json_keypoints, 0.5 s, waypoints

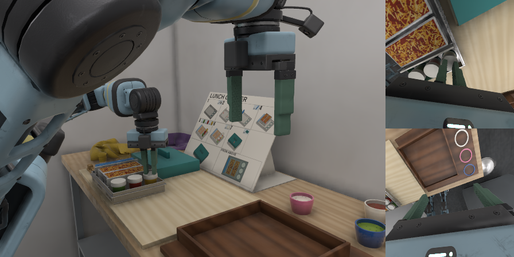R 480 -308 296, 0 0 -100, 0 -100 0, 110. L 436 176 77, 1 0 -100, 87 -50 1, 14. Base. Camera 214 -699 380, 38 90 -20, 92 -39 -3
{"right": {"points": [479.3, -307.6, 415.7, 479.6, -242.6, 295.7, 479.6, -372.6, 295.7]}, "left": {"points": [434.6, 175.5, 196.7, 450.4, 167.6, 76.9, 421.2, 184.4, 76.6]}, "base": [0.0, 0.0, 0.000]}

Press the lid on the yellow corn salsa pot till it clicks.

{"right": {"points": [481.1, -307.1, 415.2, 481.2, -242.2, 295.2, 481.1, -372.2, 295.2]}, "left": {"points": [435.0, 176.0, 207.1, 450.0, 168.5, 87.1, 420.9, 185.2, 87.1]}, "base": [0.1, -0.1, 0.000]}
